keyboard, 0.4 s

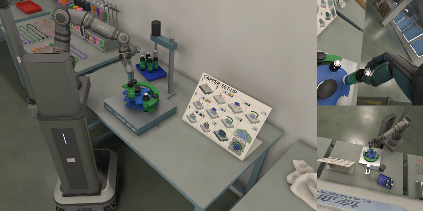R -141 811 1197, -1 100 0, 22 1 -98, 17, tips 14 23 104, 21 53 105, 6 54 105. Base. Camera 1082, 1 63 77, 100 -1 0

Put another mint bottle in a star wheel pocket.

> d1 f2 s1 x15
